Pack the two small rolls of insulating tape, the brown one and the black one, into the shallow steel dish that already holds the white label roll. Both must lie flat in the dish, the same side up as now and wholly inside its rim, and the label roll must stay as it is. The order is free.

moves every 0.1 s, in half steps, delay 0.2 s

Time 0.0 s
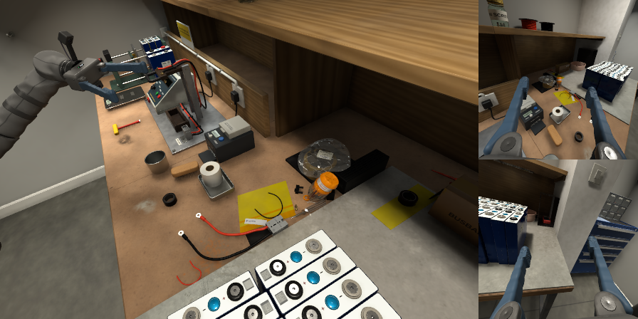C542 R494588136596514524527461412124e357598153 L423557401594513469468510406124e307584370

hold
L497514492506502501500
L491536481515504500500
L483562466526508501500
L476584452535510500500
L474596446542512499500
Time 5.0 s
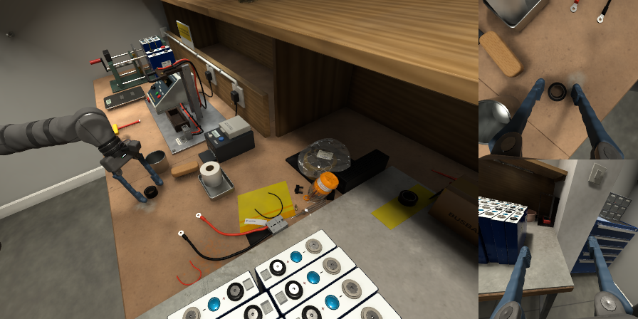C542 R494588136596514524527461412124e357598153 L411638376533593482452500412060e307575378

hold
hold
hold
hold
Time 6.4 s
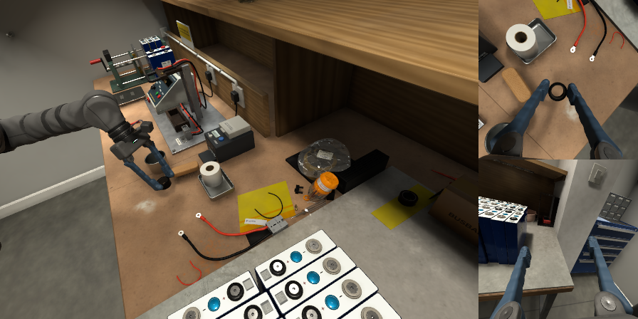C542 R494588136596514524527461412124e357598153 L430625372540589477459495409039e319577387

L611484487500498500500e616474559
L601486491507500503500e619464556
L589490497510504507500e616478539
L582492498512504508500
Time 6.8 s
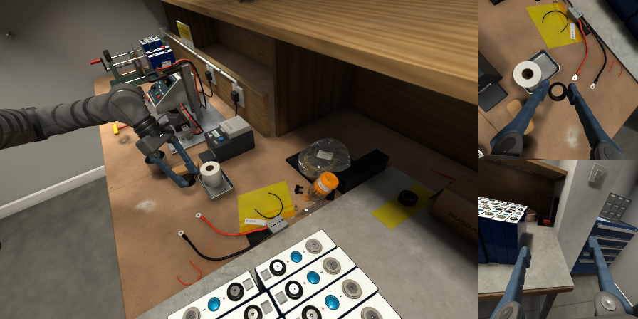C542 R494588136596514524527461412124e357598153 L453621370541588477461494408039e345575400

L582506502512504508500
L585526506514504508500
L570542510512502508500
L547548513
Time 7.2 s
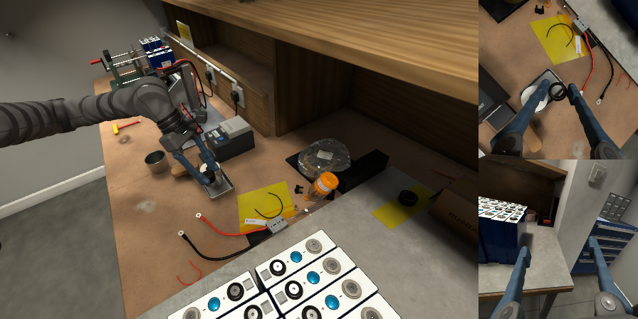C542 R494588136596514524527461412124e357598153 L468622370536592482459498409039e365577402

L522538510
L506524507
hold
L500502500
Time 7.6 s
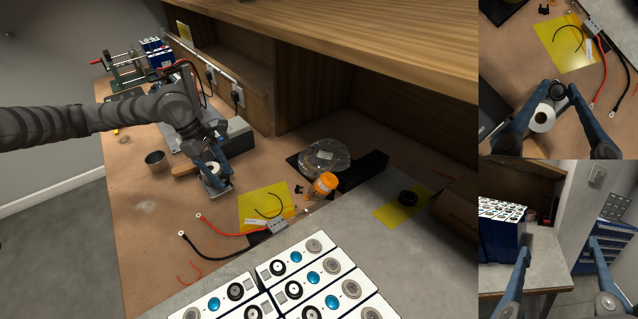C542 R494588136596514524527461412124e357598153 L474629372534593485459500409039e371580400

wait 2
L497506503
L495516506
L494522508497500501500
L498524505
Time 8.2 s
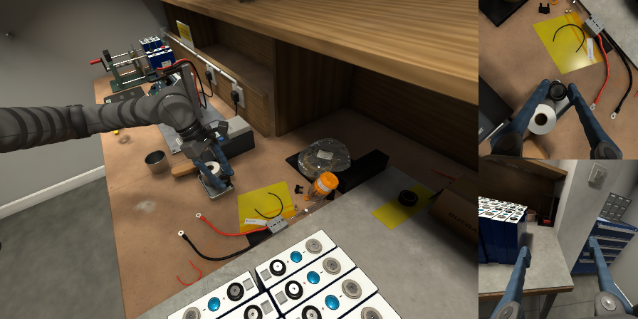C542 R494588136596514524527461412124e357598153 L473629372534593485459500409039e370581400

L502520501
L505516498
L507510499
L504504500
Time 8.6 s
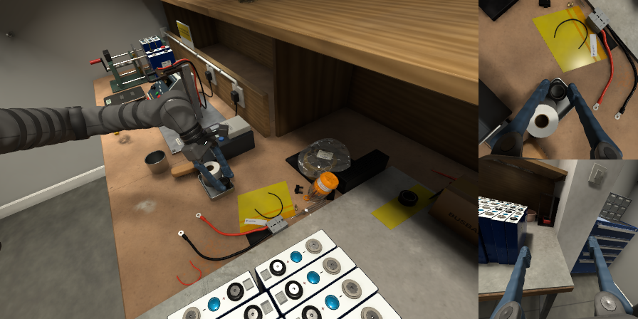C542 R494588136596514524527461412124e357598153 L473633373533593484459499409039e370582399

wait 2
L500498500500500500510
L500498500500500500507
hold
L500496500
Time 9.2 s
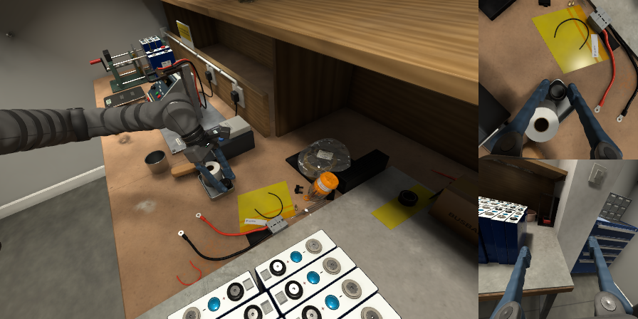C542 R494588136596514524527461412124e357598153 L474634373533593484459499409039e370582399

L500478500
L503454499e508488506
L510424493
L517408488
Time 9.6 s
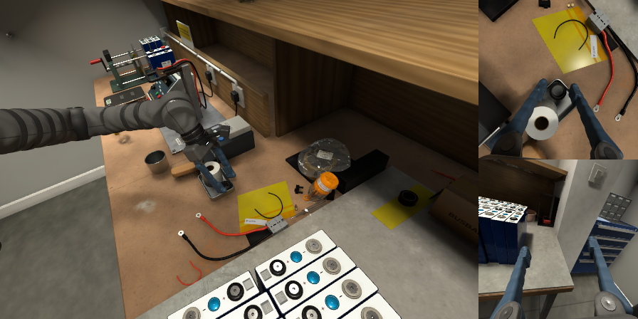C542 R494588136596514524527461412124e357598153 L474632373533593484459499409049e371582399

L521408483
L522422481
L517450486
hold
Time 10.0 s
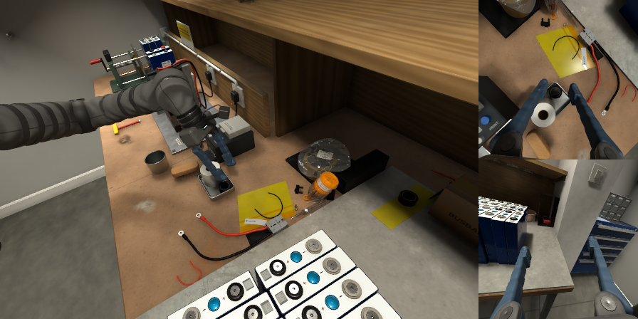C542 R494588136596514524527461412124e357598153 L477617371534593484459499409046e375577401

L503494499
hold
hold
L500500500
hold
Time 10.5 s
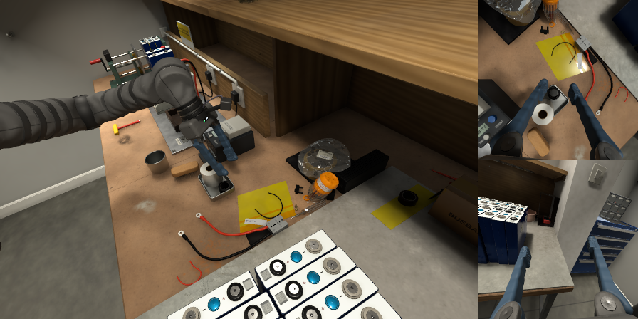C542 R494588136596514524527461412124e357598153 L478612369533593484459499409046e379575402

hold
L525500483499498497468
L552498467496496494500
L581498447493494490500e574536463
L595498436492494490500e583536457
L605496429492492488500e587524458
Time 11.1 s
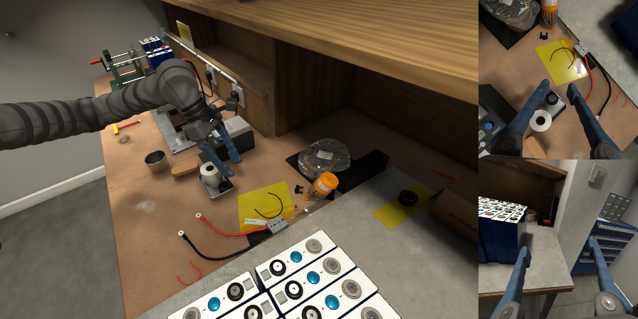C542 R494588136596514524527461412124e357598153 L486612365536592483461498408016e386578399

L607496428492492488500e585506464
L608496431492492488500e581500462
L609500433491492487500e579498461
L611502434491492485500e575502455
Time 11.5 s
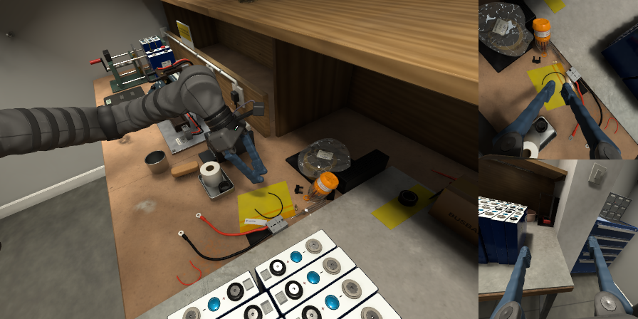C542 R494588136596514524527461412124e357598153 L502612354542589480464497407014e398581393

L612504437491490485500e571506449
L614508442492486483500e570502446
L616512447494482484500e570496446
L616518452498476484500e571482449
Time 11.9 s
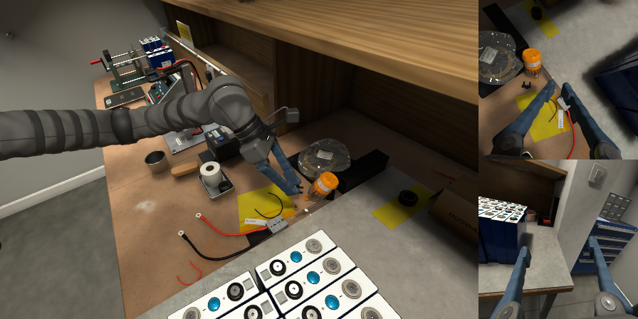C542 R494588136596514524527461412124e357598153 L524612341551583478470494405014e416581383

L617522459503472484500e575472446
L620528469506468483500e577466441
L621534476506466483500e577464432
L620540482506466483500e578462419
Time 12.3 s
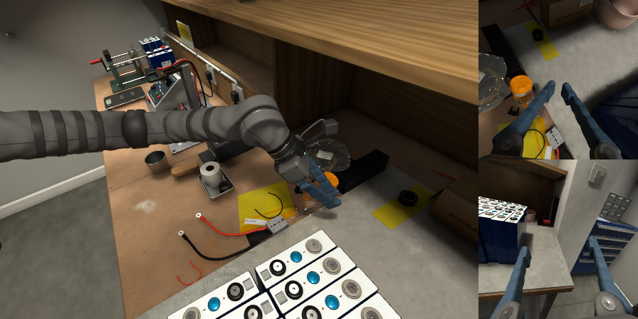C542 R494588136596514524527461412124e357598153 L545616334560579487484496401014e429576373

L619542488506466483500e579462404
L612548500505468485500e572466394
L600552512505470485500e562472388
L575550523501478487500e545482400
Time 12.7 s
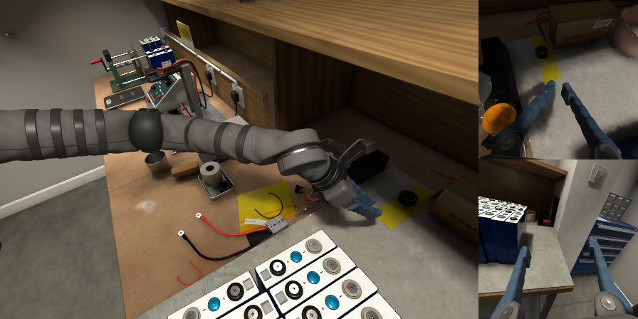C542 R494588136596514524527461412124e357598153 L566624331568573503504500400014e443569357

L552540526500486489500e529490421
L528524521e514496454
Le505500478
L502504505501498498500
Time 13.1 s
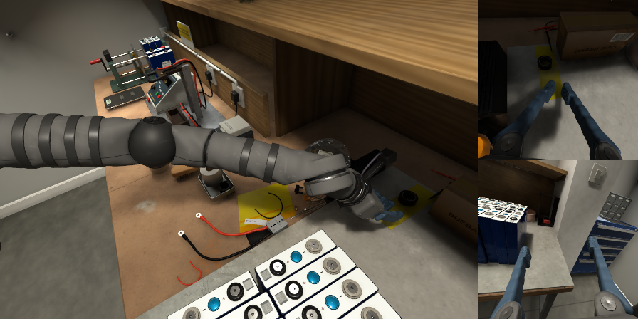C542 R494588136596514524527461412124e357598153 L577631335572569510514500401014e450567342

hold
hold
hold
L498520504
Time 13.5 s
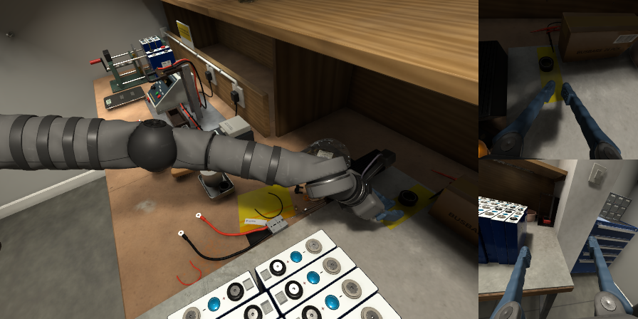C542 R494588136596514524527461412124e357598153 L577631335572568511515500401014e450567342

L499534506e504504477
L499540506e505506469
L501530503
L493520497498500504500
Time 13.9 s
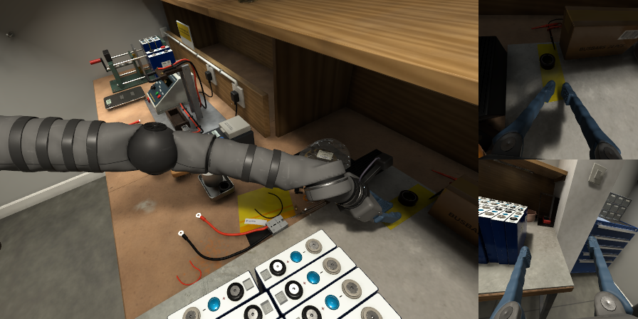C542 R494588136596514524527461412124e357598153 L577636336572568511515500401014e451568339

L484512493498498510500
L470512484497498516500
L457512478497500521500
L448512474496500524500
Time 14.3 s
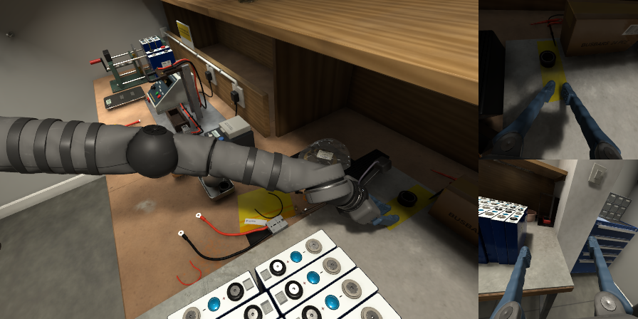C542 R494588136596514524527461412124e357598153 L576637335570571511515500401014e451567339

L444512473494500528500
L443512472496500529500
L443512472495500531500
L443512472496500529500
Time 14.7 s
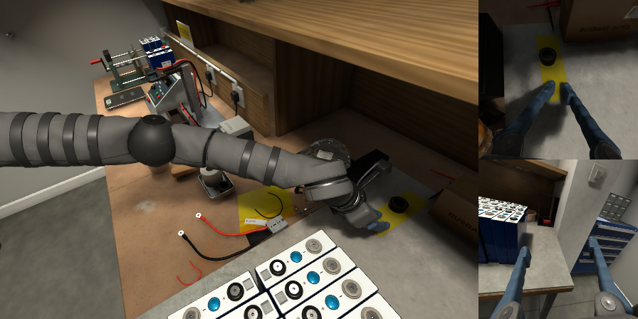C542 R494588136596514524527461412124e357598153 L568637331560579509515500401014e450566343

L443512472496500529500
L443512472496500529500
L446512473496500529500
L455510478496500524500
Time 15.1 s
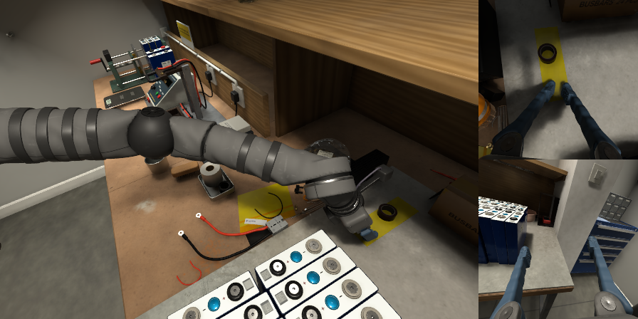C542 R494588136596514524527461412124e357598153 L558638326545589507515500401014e451562346

L464510482496500518500
L476508489
L487508494499500506500
hold
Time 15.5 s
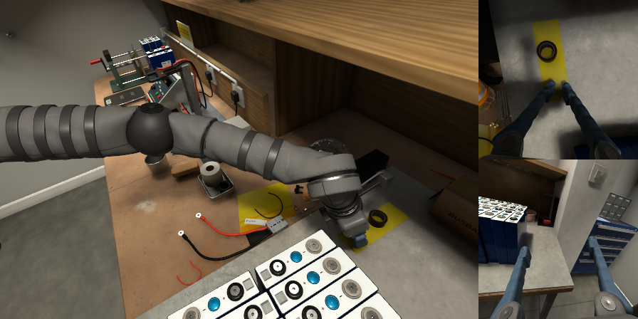C542 R494588136596514524527461412124e357598153 L552638323536593505515500401014e452560345

hold
hold
L502492501499500497500
L508474506501500492540
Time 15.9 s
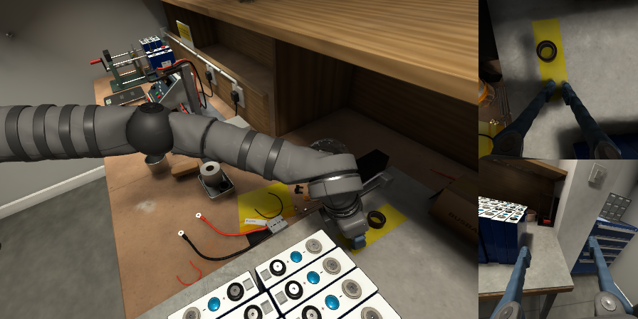C542 R494588136596514524527461412124e357598153 L552638322534594505515500401014e452560345

L525456518503500484540
L543446531504500477540
L558462542503500475540
L562480548504500477540
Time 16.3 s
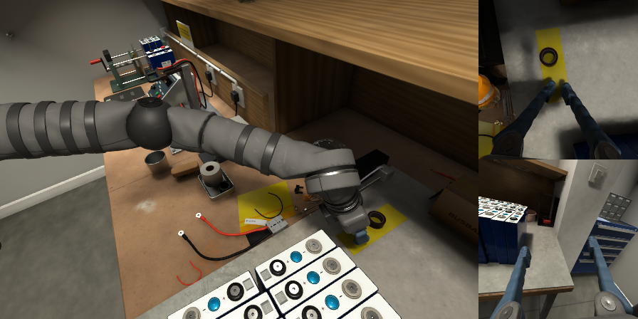C542 R494588136596514524527461412124e357598153 L555632325541591507515500401014e451558349

L554496542502500481530
L542500532502500486500
L524500520
L511500509
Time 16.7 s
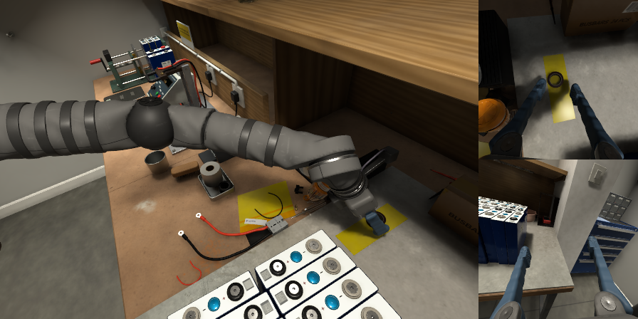C542 R494588136596514524527461412124e357598153 L565630332552585508515500401059e451559347

hold
hold
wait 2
L513508499501502498500
L525514503
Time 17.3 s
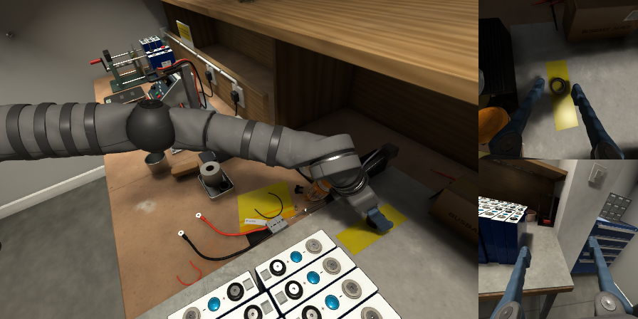C542 R494588136596514524527461412124e357598153 L566630334553584508515500401060e451559346

L524524500
L514528502
L504522502
hold
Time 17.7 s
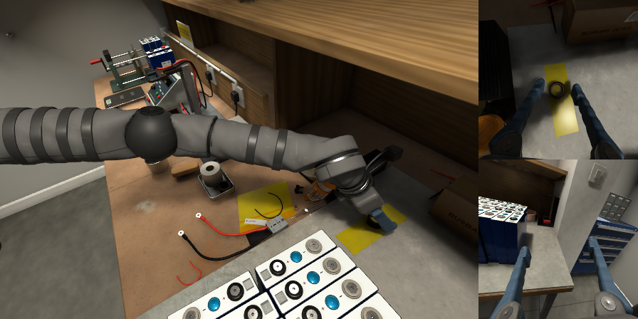C542 R494588136596514524527461412124e357598153 L569632334554584508514500401060e453560337

L500502500
L500500500500500500468
hold
hold
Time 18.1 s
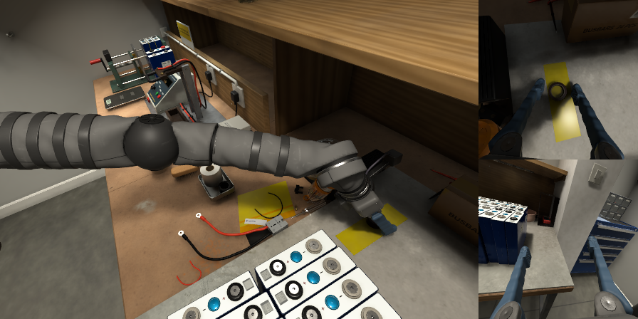C542 R494588136596514524527461412124e357598153 L570635334554584508514500401060e453561336

hold
hold
hold
hold
hold
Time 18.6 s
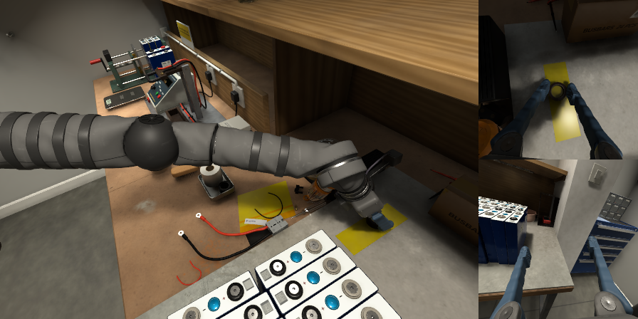C542 R494588136596514524527461412124e357598153 L570635334554584508514500401037e454561336

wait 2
L495478498
L485454495500498500500
L459434499500488500500
L432434500498478504500
